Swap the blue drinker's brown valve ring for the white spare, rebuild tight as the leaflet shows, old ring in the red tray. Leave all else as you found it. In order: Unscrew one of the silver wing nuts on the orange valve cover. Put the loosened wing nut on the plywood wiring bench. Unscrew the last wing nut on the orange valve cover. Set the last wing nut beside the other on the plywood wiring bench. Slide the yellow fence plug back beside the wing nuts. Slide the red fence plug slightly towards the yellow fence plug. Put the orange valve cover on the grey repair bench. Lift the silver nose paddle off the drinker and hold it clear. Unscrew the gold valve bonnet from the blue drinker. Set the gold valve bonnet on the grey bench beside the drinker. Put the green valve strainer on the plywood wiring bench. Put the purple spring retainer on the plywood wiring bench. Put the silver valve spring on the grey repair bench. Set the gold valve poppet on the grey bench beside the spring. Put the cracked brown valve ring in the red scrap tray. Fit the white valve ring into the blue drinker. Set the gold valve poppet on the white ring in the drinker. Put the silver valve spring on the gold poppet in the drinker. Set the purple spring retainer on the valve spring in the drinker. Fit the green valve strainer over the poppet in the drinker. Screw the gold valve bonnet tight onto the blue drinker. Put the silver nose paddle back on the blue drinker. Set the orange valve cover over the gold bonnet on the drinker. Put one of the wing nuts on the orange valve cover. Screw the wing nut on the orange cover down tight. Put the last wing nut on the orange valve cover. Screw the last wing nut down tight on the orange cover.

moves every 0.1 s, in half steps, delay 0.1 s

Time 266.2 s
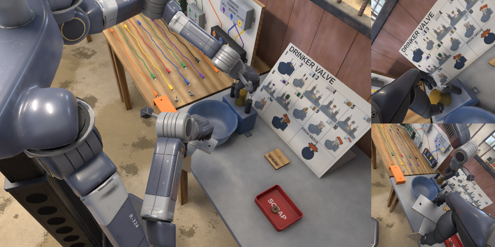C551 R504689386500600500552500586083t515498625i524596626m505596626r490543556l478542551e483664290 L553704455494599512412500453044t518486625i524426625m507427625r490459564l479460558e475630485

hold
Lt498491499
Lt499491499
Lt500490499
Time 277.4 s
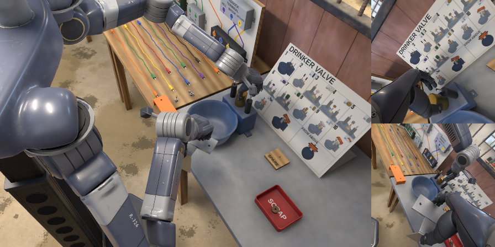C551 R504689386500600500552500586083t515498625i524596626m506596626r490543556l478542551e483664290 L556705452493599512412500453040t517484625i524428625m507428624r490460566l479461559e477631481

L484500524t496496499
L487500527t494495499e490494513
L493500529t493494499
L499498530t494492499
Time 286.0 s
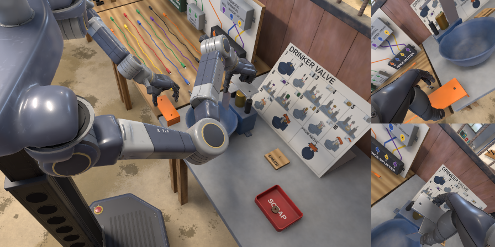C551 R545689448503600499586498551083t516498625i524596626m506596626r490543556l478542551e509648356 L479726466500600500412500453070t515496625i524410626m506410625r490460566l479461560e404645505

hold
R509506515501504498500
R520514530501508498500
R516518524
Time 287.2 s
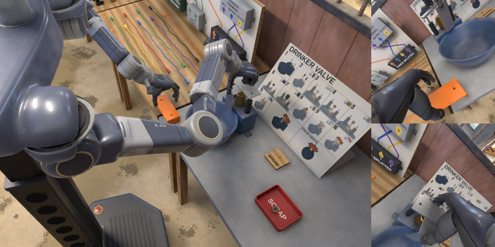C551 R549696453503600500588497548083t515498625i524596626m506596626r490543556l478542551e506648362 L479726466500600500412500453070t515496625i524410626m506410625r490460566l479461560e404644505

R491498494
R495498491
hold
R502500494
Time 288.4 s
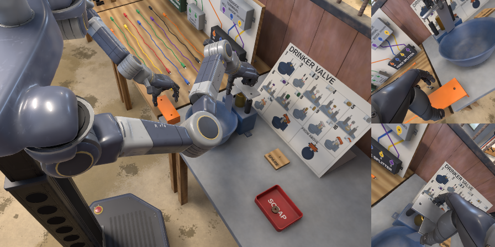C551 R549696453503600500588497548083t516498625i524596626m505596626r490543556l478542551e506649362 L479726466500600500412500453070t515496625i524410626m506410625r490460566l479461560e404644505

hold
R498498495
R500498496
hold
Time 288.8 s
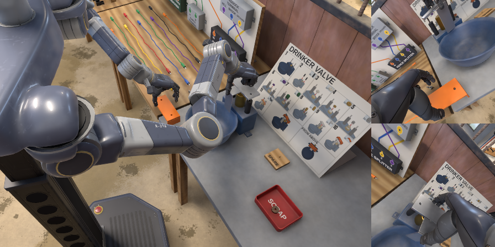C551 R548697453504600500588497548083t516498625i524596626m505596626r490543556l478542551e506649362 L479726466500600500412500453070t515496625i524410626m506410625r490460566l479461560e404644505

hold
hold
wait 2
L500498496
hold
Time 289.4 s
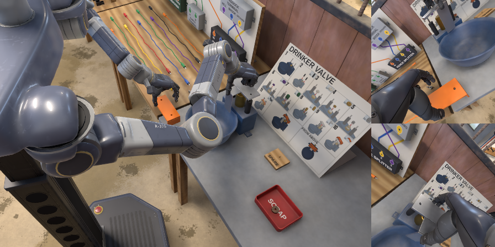C551 R548697452503600500588497548083t516498625i524596626m505596626r490543556l478542551e506649362 L479726466500600500412500453070t515496625i524410626m506410625r490460566l479461560e404644505

hold
hold
R496504499 L497522497
R496514499 L497542497
R501514498 L499540497
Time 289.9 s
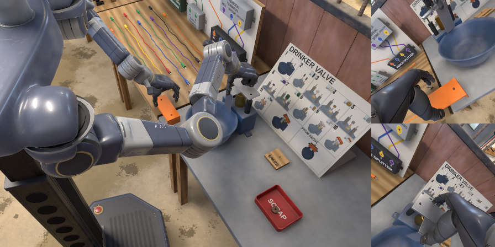C551 R548697453504600500588497548083t516498625i524596626m505596626r490543556l478542551e506649362 L479728466500600500412500453070t515496625i524410626m506410625r490460566l479461560e404646504

R503506499t500539498m500481499 L498528499
R498500499 L496520499
R494498500 L499512497
R493498497 L498506499
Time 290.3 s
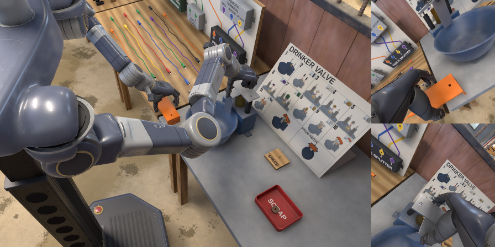C551 R549700453503600500588497548083t515498625i524596626m506596626r490543556l478542551e505650363 L479736466500600500412500453070t515496625i524410626m506410625r490460566l479461560e404650502

R493498495
R496498494
R497498492
R499498493
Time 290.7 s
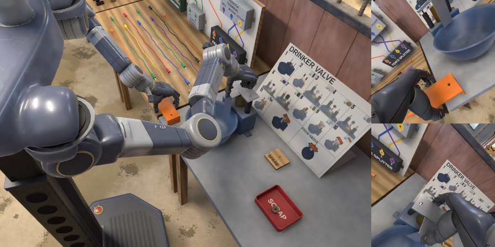C551 R548700453504600500588497548083t515498625i524596626m506596626r490543556l478542551e505650362 L479737466500600500412500453070t515496625i524410626m506410625r490460566l479461560e404651502

R500500494
R501500496
R501498498
R500498500
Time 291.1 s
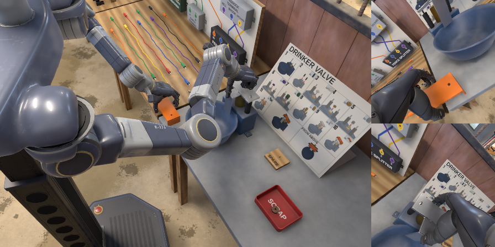C551 R549700452503600500588497548083t515498625i524596626m506596626r490543556l478542551e505651362 L479736466500600500412500453070t515496625i524410626m506410625r490460566l479461560e404651502

R497498501t502539498m500481498
R496498500
R494498498
R493498495 L499498497
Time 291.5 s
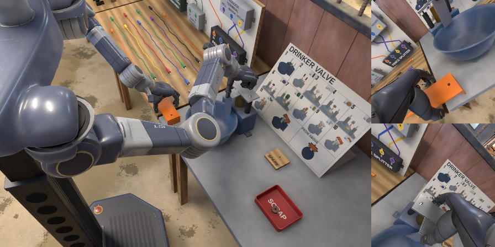C551 R548700453503600500588497548083t515498625i524596626m506596626r490543556l478542551e505650363 L479736466500600500412500453070t515496625i524410626m506410625r490460566l479461560e404651502

hold
R498498495
Re504492501
R499498497
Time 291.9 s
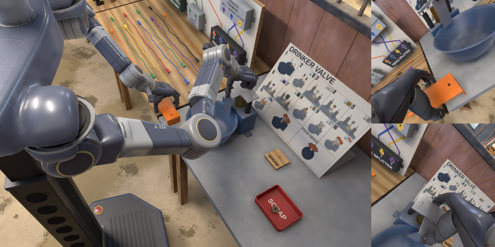C551 R548700453504600500588497548083t515498625i524596626m506596626r490543556l478542551e505651362 L479736466500600500412500453070t515496625i524410626m506410625r490460566l479461560e404651502

R499498497
hold
hold
R497500497t502534499i498482501m500483499 Lt500496500i500504500m500505500
R497504497t502531500i498484501m500485499
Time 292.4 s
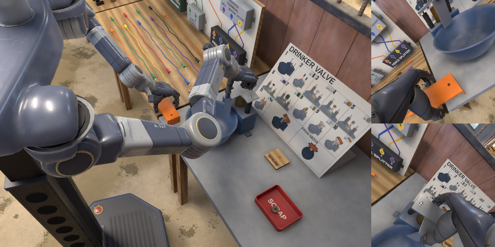C551 R548701453503600500588497548083t515498625i524596626m506596626r490543556l478542551e505650362 L479736466500600500412500453070t515496625i524410626m506410625r490460566l479461560e404651502

R497508497t501528500i499485501m500486499 Li500504500m500505500
R497508497t501526500i499486501m500487499 Lt500497500i500504500m500505500
Rt501525500i499487501m500488499 Lt500497500i500504500m500505500
Rt501524501 Lt500497500i500504500m500505500
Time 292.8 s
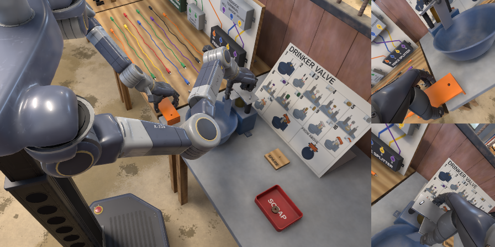C551 R548703453504600500588497548083t516498625i524596626m506596626r490543556l478542551e505651362 L479736466500600500412500453060t515492625i524416626m506417625r490460566l479461560e404651502

Rt501523501 Lt500496500i500505500m500505500
Ri499488501m500489500 Lt500501500i500505500m501500500
Li500505500
Rt501522501 Lt500495499i499501499m500503499
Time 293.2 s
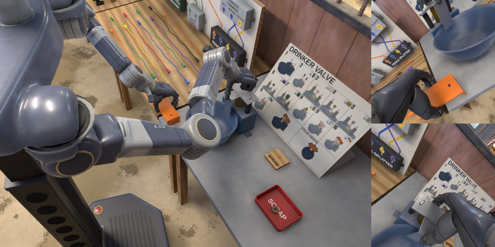C551 R548703453504600500588497548083t516498625i524596625m506596625r490543556l478542551e505651362 L479736466500600500412500453056t515491625i524420626m506420626r490460566l479461560e404651502

R499498497t500517501i500491501m500492500 Lt501485498i499504499m500507498r500500498l500500498
Rt500506501i500497501m500497500 Lt501476497i499508499m499511498r500500497l501500497
R497494497t500499500i500501500m500501500 Li499510499m500511498
Rt500498500i500502500m500502500 Lt501477497i499513498m500513497r500500497l501499497
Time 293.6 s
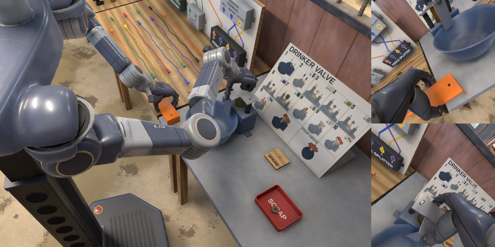C551 R548703453503600500588497548085t516497625i524597626m506597626r490543556l478542551e505651362 L479736466500600500412500453053t515488624i524420625m506421625r490460564l479461558e404651502

Rt500497500i500503500m500503500 Lt501478497r500500497
Rt500496500m500504500 Ll501500498
R499496497t500493499i500506499m500507500r500498504l501498502 Lt501477497i499511499r500500497l500500498
R499486497i500505499m500506500l500499503
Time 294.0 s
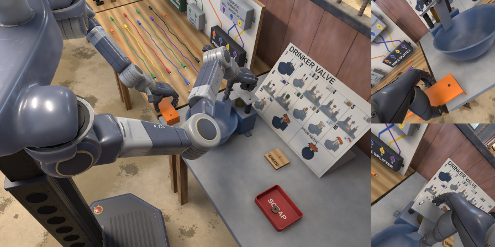C551 R548702453504600500588497548093t515493624i524601625m506601626r490543556l478542551e505651362 L479736466500600500412500453052t515489624i524421625m507421625r490460561l479460555e404651502

R499472497r500498507l501498506 Lr500499497l500500498
R499460497r500500504
R497452492r500500502l500500503 L499496497r500499498l500499498
R483450474500496500500r500500502l500500502 L499484497
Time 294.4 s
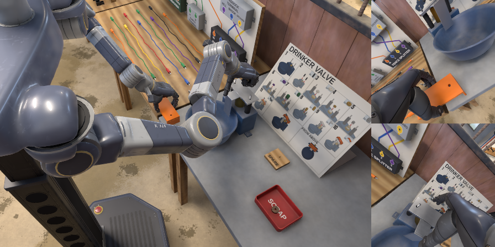C551 R548696453504600500588497548096t516488623i524605624m506606626r490541562l479539557e506649362 L479736466500600500412500453052t515489624i524421625m507421625r490459558l479460553e404651502

R467456452500490500500l500500502 L499468497
R454474432500486500500e515518426 L497448497r499499499l500499499e505470515
R447492418499482502500r500500502e507526412 L497432497
R442500414499482504500e497532410 L499416497
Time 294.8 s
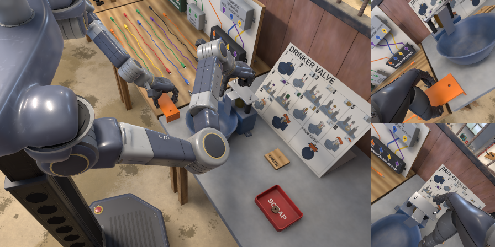C551 R541688442504600500584496555096t516488623i524605624m506606626r490541564l478540559e509650351 L479728466500600500412500453052t515489624i524421625m507421625r490458556l478459551e404647504

R442502414499482502500r500499501e488534413 L501404498
R441502416499480502500r500499501e481532413 L503398497
R441500416499480504500e476528415 L510396497500498500500
R440500413499480504500e469526416 L528402494
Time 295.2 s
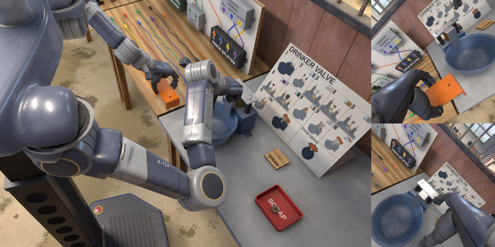C551 R529688423503600501575497566096t516488623i524605624m506606626r490540566l478540559e507658331 L480707466500600500412500453052t515489624i524421625m507421625r490458556l478459551e404635508

R440502413499480502500e463524416 L547412491
R442502414499482502500e458520416 L566430486
R442502414499482504500e451516418 L583448482
R444500415497480503500 L594468480
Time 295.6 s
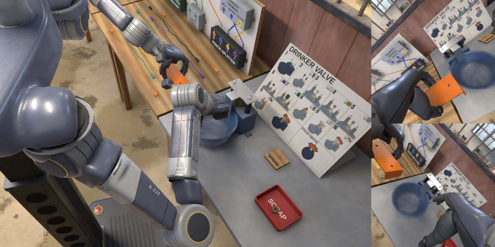C551 R516688405502600501565498576096t516488623i524605624m506606626r490540566l479540559e499663312 L492690464500600500412500452052t515489624i524421625m507421625r490458556l478459551e415626511

R442500419499480502500 L600482482e603500485
R447502427499484502500 L600492482e600498478
R456500439499486504500 L601494480e590502476
R473500465 L601496480e586504468
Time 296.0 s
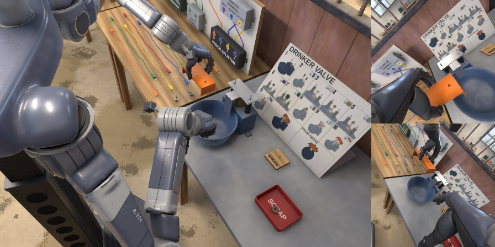C551 R505688388501600501555499584096t516488623i524605624m506606626r490540566l479540559e485665294 L514686460500600500412500452052t515489624i524421625m507421625r490458556l478459551e438625508

L600496482e582504462
R498500499 L601496485e577500460
L599496484e572504456
L590498485e563502456
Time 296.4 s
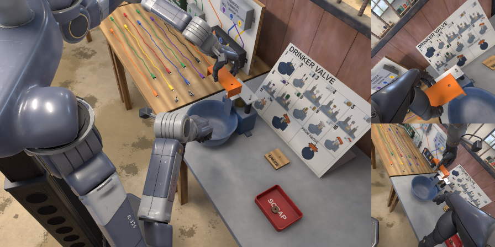C551 R503688385500600500553500585096t516488623i524605624m506606626r490540566l479540559e481665290 L537686456499600500412499452052t515489624i524421625m507421625r490458556l478459551e456626501

L574506487e554506457
L547520491e534512470
L519534497
L502524501
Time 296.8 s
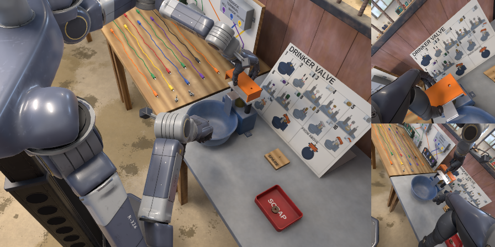C551 R504688385500600500553500585096t516488623i524605624m506606626r490540566l479540559e481665290 L552689454500600500412499452052t515489624i524421625m507421625r490458556l478459551e468627492

L497508503
hold
hold
R498500499
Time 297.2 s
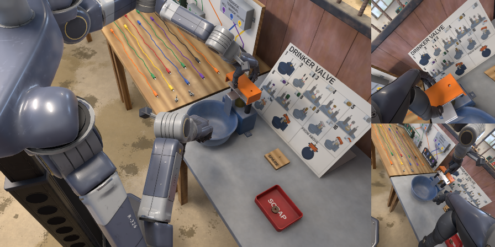C551 R503688385500600500553500585096t516488623i524605624m506606626r490540566l479540559e482665290 L552692454500600500412500452052t515489624i524421625m507421625r490458556l478459551e468629492

L498498499
hold
R500502500 L497498501
hold
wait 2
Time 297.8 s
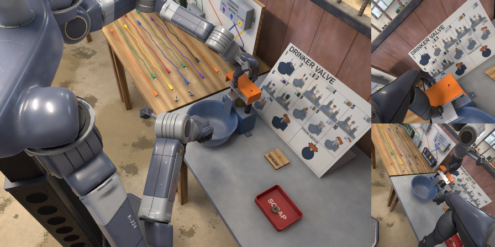C551 R504689385500600500553500585096t516488623i524605624m506606626r490540566l479540559e481665290 L552692454500600500412500452052t515489624i524421625m507421625r490458556l478459551e468629492

hold
L499500502496502499500
L501502503494502498500
L499504504
L497502503499500497500
